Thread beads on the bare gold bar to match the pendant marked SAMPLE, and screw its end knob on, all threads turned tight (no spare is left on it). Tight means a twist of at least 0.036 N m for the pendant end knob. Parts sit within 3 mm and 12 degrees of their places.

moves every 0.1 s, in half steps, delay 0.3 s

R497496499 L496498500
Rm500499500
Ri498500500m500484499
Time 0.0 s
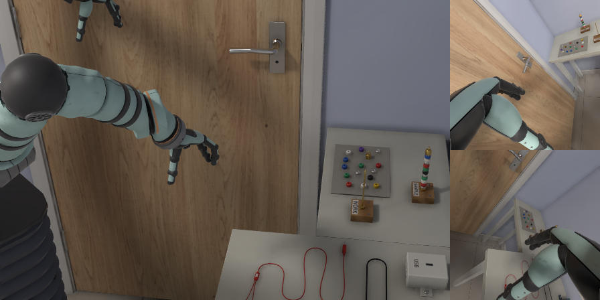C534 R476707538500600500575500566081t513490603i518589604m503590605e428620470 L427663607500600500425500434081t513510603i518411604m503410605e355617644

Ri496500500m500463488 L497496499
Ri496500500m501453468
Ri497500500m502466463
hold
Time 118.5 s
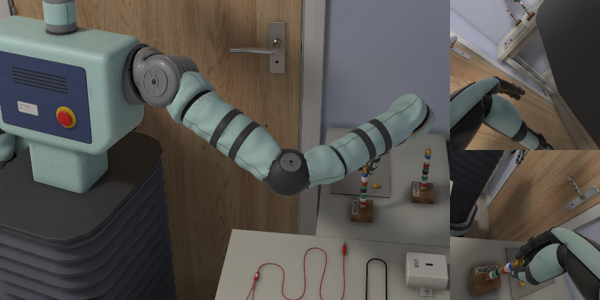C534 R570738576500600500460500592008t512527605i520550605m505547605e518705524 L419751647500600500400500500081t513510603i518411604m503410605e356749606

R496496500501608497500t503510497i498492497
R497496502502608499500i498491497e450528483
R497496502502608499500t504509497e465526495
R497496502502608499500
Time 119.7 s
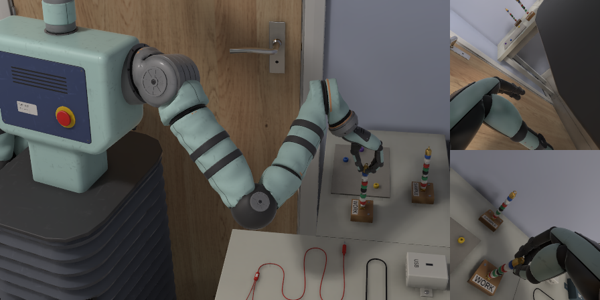C534 R569738576500600502589501454004t511531604i521550606m506546604e507725532 L419751647500600500400500500081t513510603i518411604m503410605e356748606

R496496498497500499500t505507498m499500500
R497496499t505506498i498492497
hold
Rt503506498
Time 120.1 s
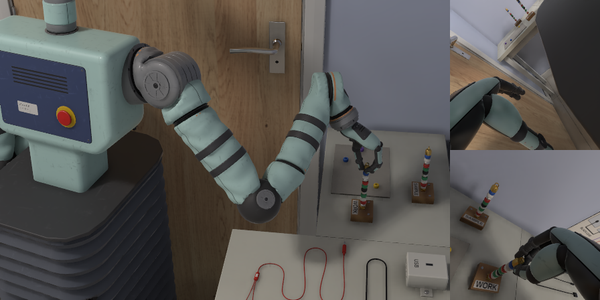C534 R569738576500600501583500444005t512531604i521550606m505546604e508728537 L419751647500600500400500500081t513510603i518411604m503410605e356748606

Rt503507498
Rt502505499i499495499
R497496499500498500500t501502500i500499500
R497496499500494500500t500499500i500501500m500501500
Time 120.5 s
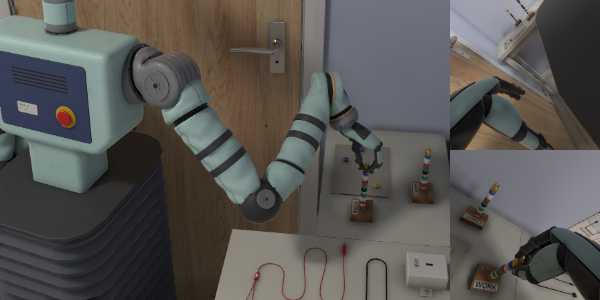C534 R569738576500600500583500444006t513530604i520550606m505546604e508728537 L419751647500600500400500500081t513510603i518411604m503410605e356748606

R497496499500492500500t500499500i500501500m500502500
R497496499500480500500t500498499i500502499m500503500
R496498498501442502500t500498499i500502499m500503500
R496496498501408502500t500497500i500503500m500503500
R498494497502394499500
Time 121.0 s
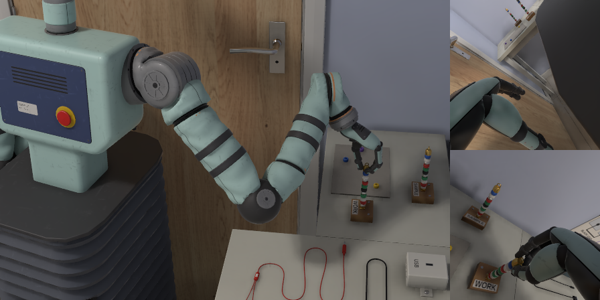C534 R569738576500600500586500449009t513528605i520552606m505547604e508725533 L419751647500600500400500500081t513510603i518411604m503410605e356748606

R499494498503390498500i500501500m500503501
R499496498502390499500e471482462
R499496498502390499500i500499500m501502501
R500496500502392499500e511480491
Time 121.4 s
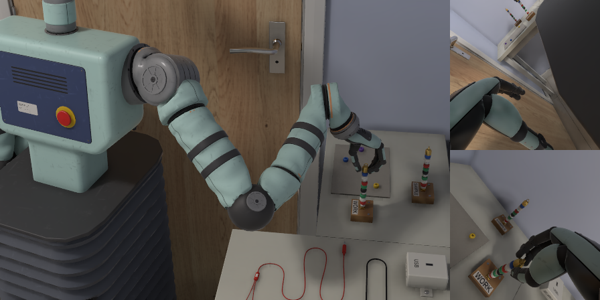C534 R569738576499600499599501516015t513526604i520555606m505551604e501716517 L419751647500600500400500500081t513510603i518411604m503410605e356748606

R500496500503392501500
R500496500503392501500m500501501e546478519
R500496500503392501500
R498496501501392502500
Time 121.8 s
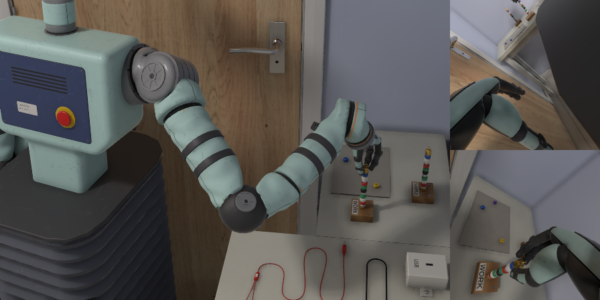C534 R569738576500600499554501584016t513525604i520554606m505553605e503711514 L419751647500600500400500499081t513510603i518411604m503410605e356748606

R498496501500392500500e571460546
R499496503500392500500
R498494501498402501500t500503500i500495500m500496500
R499494498498444501500t500505500i500494500m500494500
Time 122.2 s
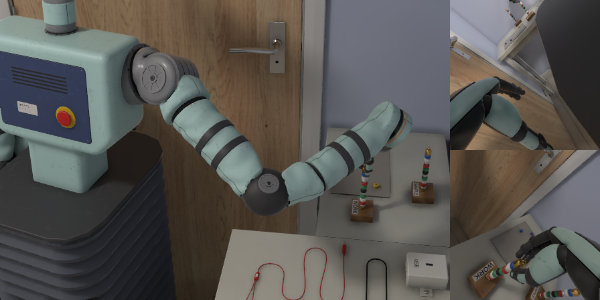C534 R570738576500600500475500597016t513525604i520554606m505554606e517704522 L419751647500600500400500500081t513510603i518411604m503410605e356748606

R497494499500486500500t500505500i500493499m500494499
R497494499500506500500t500505500i499493499m500494499
R497496499500522500500t500502499i499498499m500499499
R497498499500558500500t501507498i499497499m500498499
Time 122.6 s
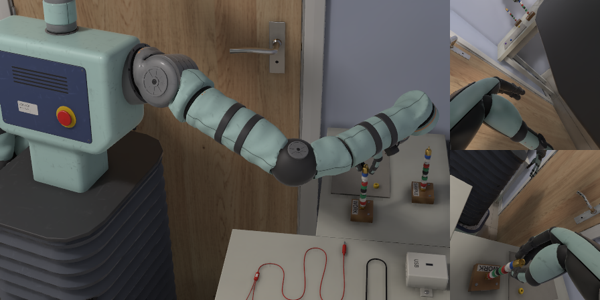C534 R570738576500600500428500569011t513527605i520550606m505551606e525697528 L419751647500600500400500500081t513510603i518411604m503410605e356748606

R496498500500592500500t501511496i499496498m500497498e442550457
R496496498500606500500t502512496i499494498m500495498
R496496498500608500500
R497496499502608499500m499495498e432536463
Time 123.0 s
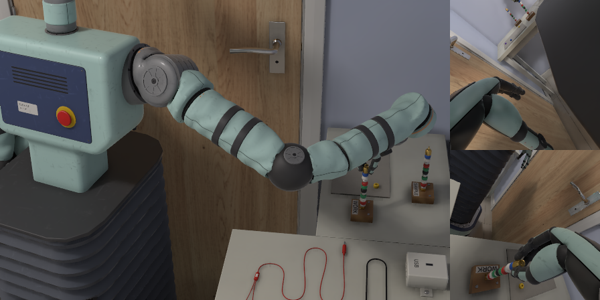C534 R570738576500600500445500583008t512528605i520548606m505548605e522700525 L419751647500600500400500500081t513510603i518411604m503410605e356748606

R496496500501608497500t502510497
R496496500502608499500e453520479
R497498502502606499500e468520493
R498498504500606500500
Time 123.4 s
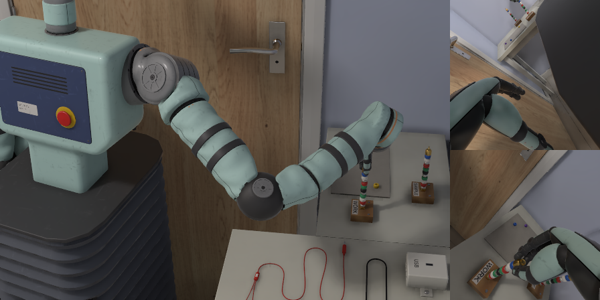C534 R570738576500600499524501597006t512530604i521548606m506548605e507709516 L419751647500600500400500499081t513510603i518411604m503410605e356748606

R497496502499608498500e510514517
R498496501499610498500
R499496503499610498500
R498498504500606500500e552522565
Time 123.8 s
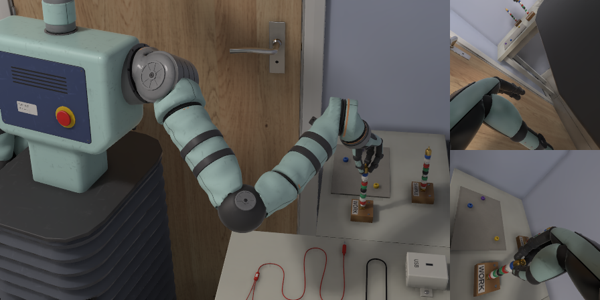C534 R569738576499600500587501549006t512530604i521548606m505548605e500712513 L419751647500600500400500500081t513510603i518411604m503410605e356748606

R498496501497596499500
R501494502496560498500
hold
hold
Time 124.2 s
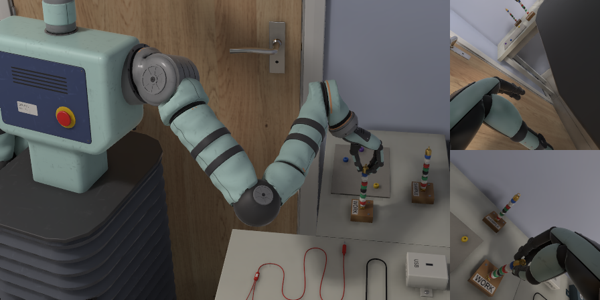C534 R569738576499600502591502459005t512530604i521548606m505548605e511718527 L419751647500600500400500500081t513510603i518411604m503410605e356749606

R496496498498500501500
hold
hold
R498496501500498500500t502507498i498495498m500497499
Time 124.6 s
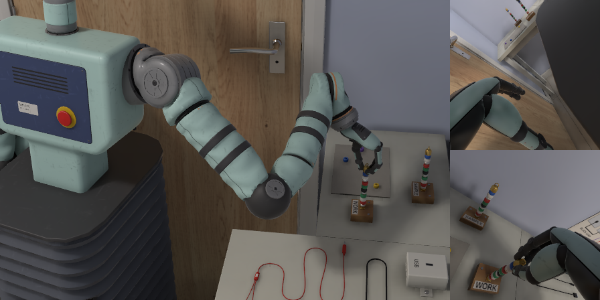C534 R569738576501600501583500444005t512530604i521548606m505548605e512718529 L419751647500600500400500500081t513510603i518411604m503410605e356749606

R498496501500494500500t501502499i499498499m500499499
R497496499500492500500t500499500i500501500m500501500
R496496498500482500500t500499500
R496496498501446502500t500499500i500502500m500502500
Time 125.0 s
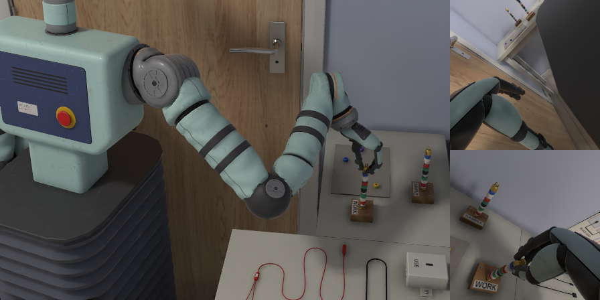C534 R569738576500600500584500445006t512530604i521548606m505548605e512718529 L419751647500600500400500500081t513510603i518411604m503410605e356749606

R496496500500410500500t500498500i500503500m500503500
R497496499501394497500t500496500i500504500m500504500
R498494497502390499500t500497500
R498494497502392499500t500499500i500502500m500502500
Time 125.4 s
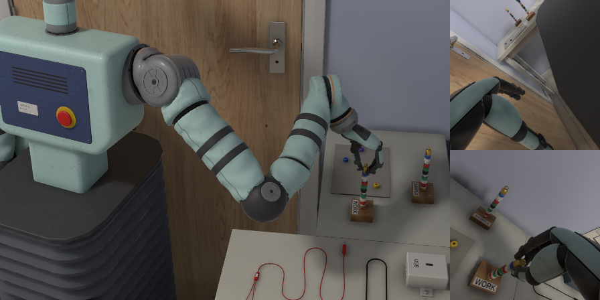C534 R569738576499600500596501473010t513527604i521550606m505549605e507716521 L419751647500600500400500500081t513510603i518411604m503410605e356749606

R500496500502392499500e486484480
R502498499502392499500i499500500
R500496500503392501500e527482507
R500496500503392501500
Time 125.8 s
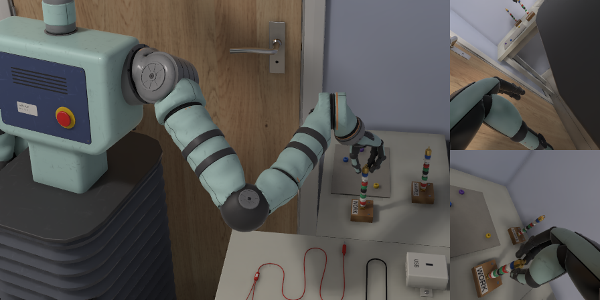C534 R569738576499600499590501544016t512525604i521554606m505553605e501711513 L419751647500600500400500500081t513510603i518411604m503410605e356749606

R501496502503390501500e559478533
R499494503500390500500
R499494503500392500500m501501500
R498494501498392501500
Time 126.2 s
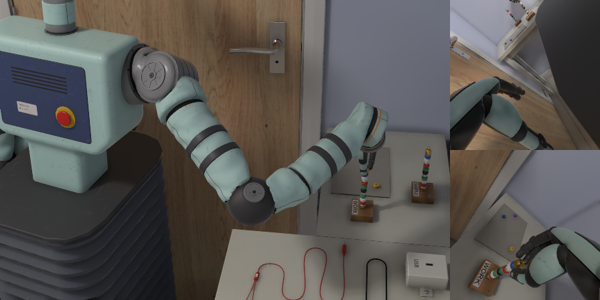C534 R569738576500600499528501596016t512525604i520554606m505553605e506707514 L419751647500600500400500500081t513510603i518411604m503410605e356748606

R498494501498398501500t500503500i500496500m500497500
R498494501500440500500t500505500i500494500m500495500
R497494499500484500500i500493500m500495500
R496496498498504501500m500495500
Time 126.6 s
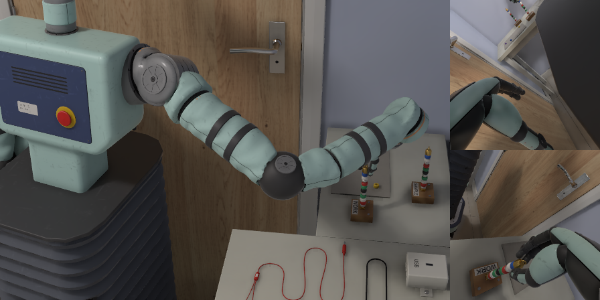C534 R570738576501600500440500580016t512525604i520554606m506554605e524697527 L419751647500600500400500500081t513510603i518411604m503410605e356748606

R496496498500518500500t500499500i500499499m500495500e493514495
R497498499500554500500t501502500i500496499m500499500
R497498499500590500500t501507498i499495499m500499499
R496496498500606500500t502512496i499493498m500498498e433544449
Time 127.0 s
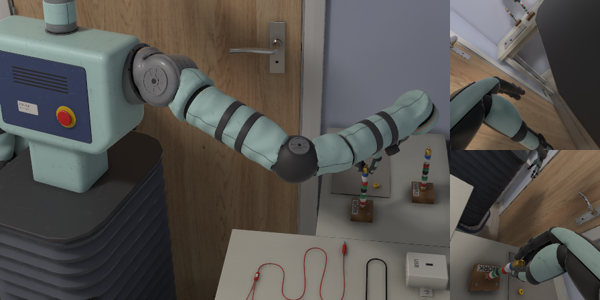C534 R570738576500600500430500571009t512527605i520549606m505548606e524697527 L419751647500600500400500500081t513510603i518411604m503410605e356748606

R496496498500608500500t502514496i498493498m499496498
R497496499502608499500t502512496i498492497
R498496501502610499500e439522464
R497496502501608497500m500495498e451520476
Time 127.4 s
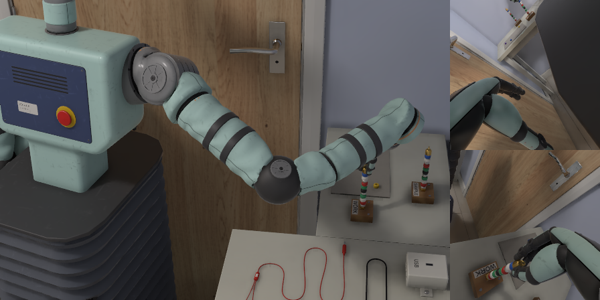C534 R569738576500600499490501599006t512529604i521547606m506548605e511705517 L419751647500600500400500500081t513510603i518411604m503410605e356748606

R497496502501608497500
R497496502502608499500e488512500
R497496502502608499500
R498496504499608498500e530516531
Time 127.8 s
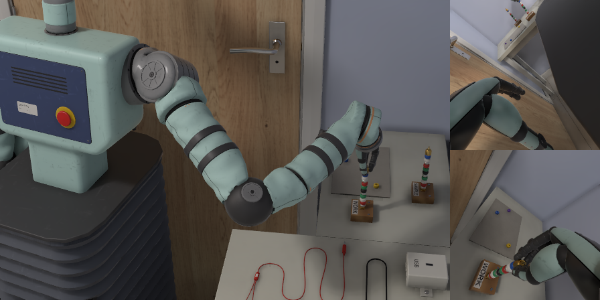C534 R569738576499600499567501574005t512529604i521547606m505547605e501708511 L419751647500600500400500500081t513510603i518411604m503410605e356748606

R498496504499610498500
R499496503500610500500
R499496503497600499500
R501494502496562498500
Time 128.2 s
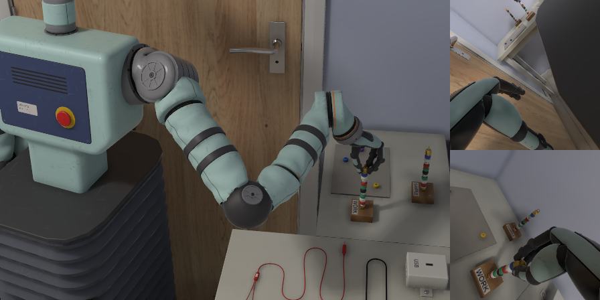C534 R569738576499600500599501511005t512529604i521547606m505547605e504710514 L419751647500600500400500500081t513510603i518411604m503410605e356748606

hold
hold
hold
hold
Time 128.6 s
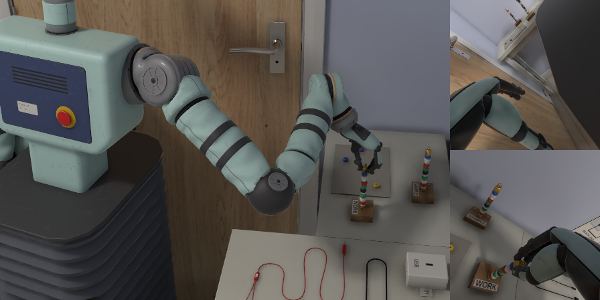C534 R569738576500600501583500445005t512529604i521547606m505547605e515711525 L419751647500600500400500500081t513510603i518411604m503410605e356748606

hold
Rt502508498i499495498m500497498
R498496501500496500500t501503499i499498499m500499499
R497496499500492500500t500499500i500501500m500501500
R496496498500482500500t500499500i500501500m500501500
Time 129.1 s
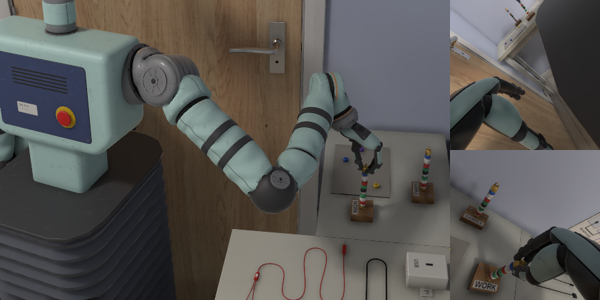C534 R569738576500600500583500445005t512529604i521547606m505547605e515711525 L419751647500600500400500500081t513510603i518411604m503410605e356748606

R496498500501446502500t500498500i500502500m500502500
R496498500500410500500t500498500i500502500m500503500
R498496497501394497500t500496500i500504500m500504500
R498494497502390499500t500498500m500504500
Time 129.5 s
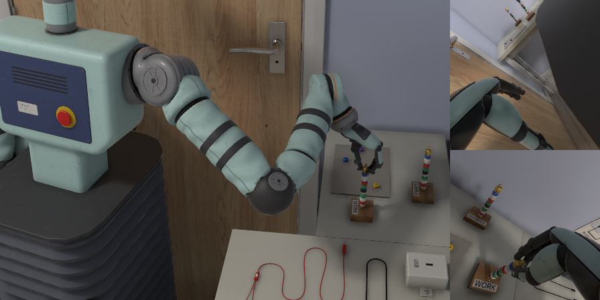C534 R569738576499600500590501457009t512527604i521549606m505549605e511712522 L419751647500600500400500500081t513510603i518411604m503410605e356748606

R499494498502392499500i499504500
R499496498502392499500t501501500e484486481
R500498500502392499500i499501499
R500496500502392499500e527486510
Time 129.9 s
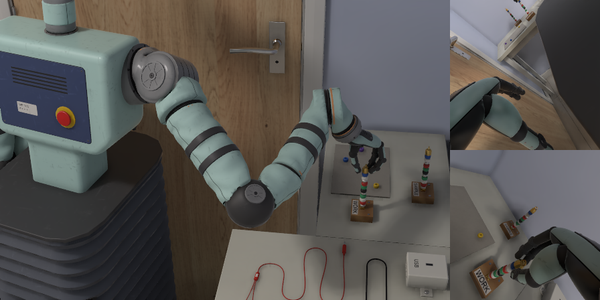C534 R569738576499600499594501534016t512524604i521553606m505553605e501708511 L419751647500600500400500500081t513510603i518411604m503410605e356748606

R500496500503392501500
R501496502501390502500e558482536
R501494502500390500500
R499494503501392502500
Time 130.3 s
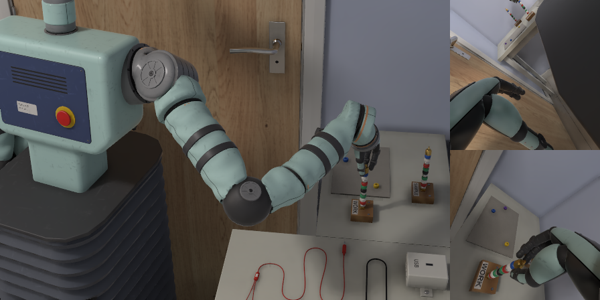C534 R569738576500600499538501592016t513525604i520554605m505554605e506705513 L419751647500600500400500500081t513510603i518411604m503410605e356748606

R497496502501392502500
R498494501500398500500t500503500i500498500m500498500
R500492500498440501500t500505500i500496500m500495500
Rt500505500
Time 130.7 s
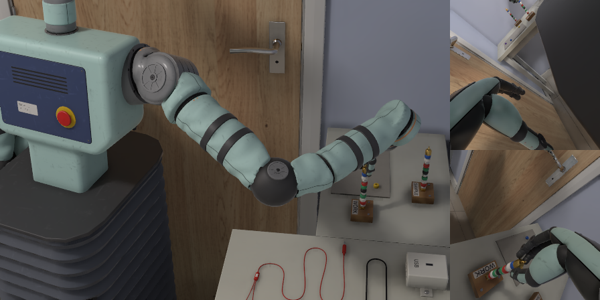C534 R570738576500600500457500590016t513525604i520554605m505554605e521698523 L419751647500600500400500500081t513510603i518411604m503410605e356748606

R497496499499504498500t500505500i500496500m500495500
R496496498499518498500t500500499i500501500m500495500
R496496498500554500500t500502500i500499500m501500500e468526470
R496498500500590500500t501507498i500497499m500499499
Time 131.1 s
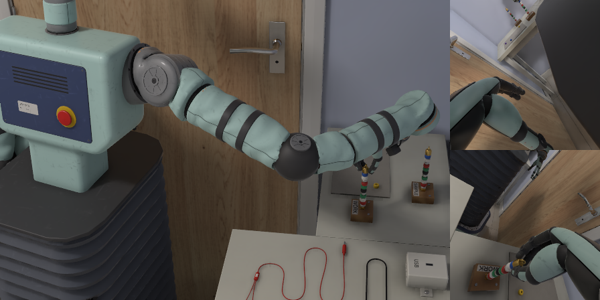C534 R570738576500600500428500569009t513529605i520551605m505550605e525694527 L419751647500600500400500500081t513510603i518411604m503410605e356748606

R497498499500606500500t501511497i499495499m500497498
R496496498502608499500t502512496i499494498m499495497e431536450
R496496498502608499500t502510497
R496496500502608499500i499493498m500495498e441516463
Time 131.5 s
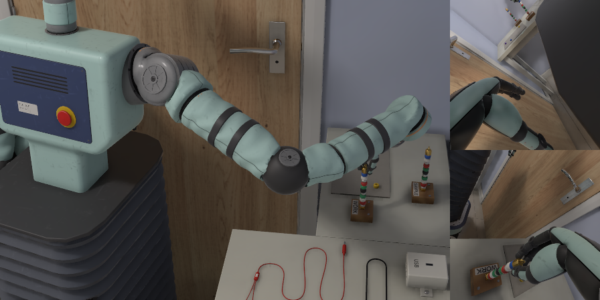C534 R570738576500600499470501595007t512530605i520551605m505548605e515701518 L419751647500600500400500500081t513510603i518411604m503410605e356748606

R497496502502608499500e454510473
R497498502502608499500m500497499
R497498502502608499500e490510499
R498496504499608498500
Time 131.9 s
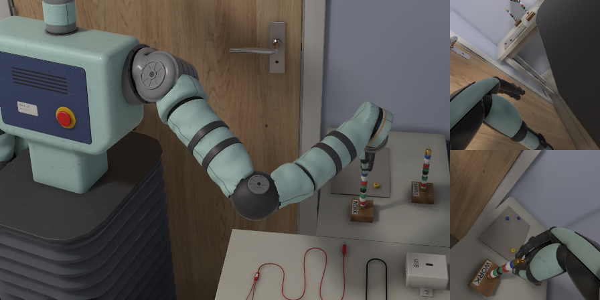C534 R569738576499600499550501586005t512531604i520551605m505547604e503704510 L419751647500600500400500500081t513510603i518411604m503410605e356748606

R498496504499610498500e534512531
R499498503499610498500
R499498503500610500500
R499496503497600499500
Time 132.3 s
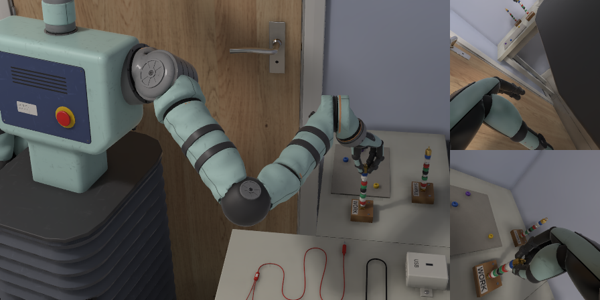C534 R569738576499600500598501521005t513531604i521551606m505547604e505706512 L419751647500600500400500500081t513510603i518411604m503410605e356748606

R501494502496562498500
hold
hold
R496496498
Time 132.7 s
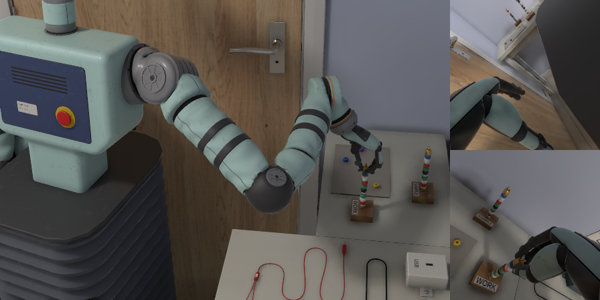C534 R569738576500600501585500448005t513531604i521551606m505547604e516705522 L419751647500600500400500500081t513510603i518411604m503410605e356748606

hold
hold
Rt501508498i499494498m500499500
R497496499500496500500t500503499i499498499
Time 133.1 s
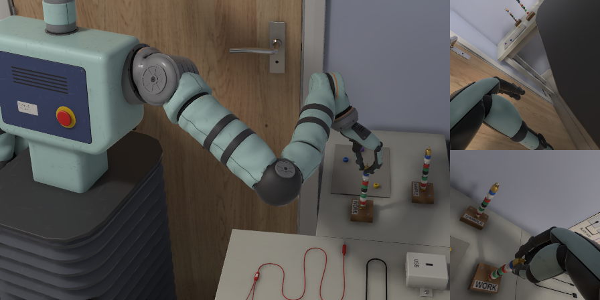C534 R569738576500600500583500445005t513531604i521551606m505546604e517705523 L419751647500600500400500500081t513510603i518411604m503410605e356748606

R497496499500490500500t500499500i500501500m500501500
R497496499500482500500t500499500i500501500
R497498499501448502500t500498500i500502500m500502500
R497498499500410500500t500498500i500502500m500503500
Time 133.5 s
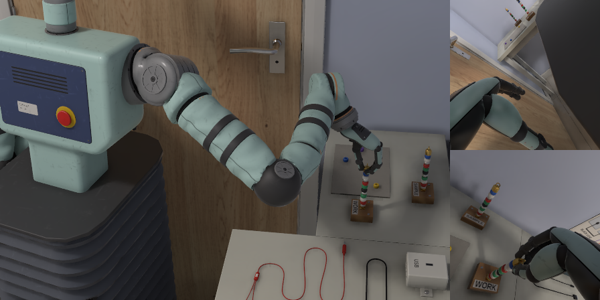C534 R569738576500600500585500448007t512530605i521552606m505547605e516705522 L419751647500600500400500500081t513510603i518411604m503410605e356748606

R496494498501394497500t500496500i500504500m500504500
R498494497501390497500i500502500m500504500
R499496498502390499500i499500500e465488467
R499496498502392499500
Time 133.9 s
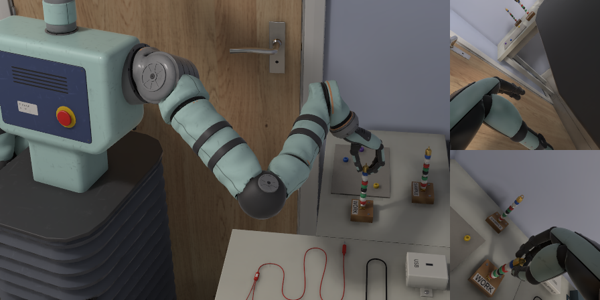C534 R569738576499600500600501504012t512527605i521555606m505550605e506707514 L419751647500600500400500500081t513510603i518411604m503410605e356748606

R502496499502392499500m501501501e504486495
R502496499502392499500i500499500
R500496500503392501500e543490526
R499496503501392502500
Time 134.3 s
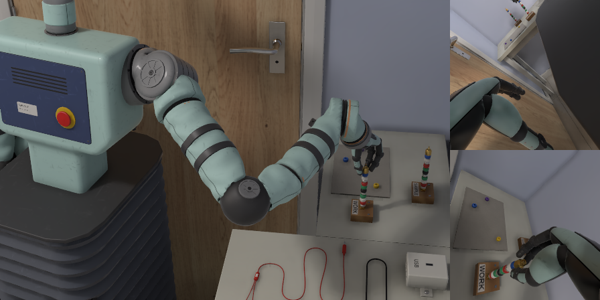C534 R569738576500600499564501577016t512525605i520555606m505553605e502703509 L419751647500600500400500500081t513510603i518411604m503410605e356748606

R499496503501392502500
R499494503500392500500
R499494503500390500500
R498494501498398501500t500503500i500496500m500496500
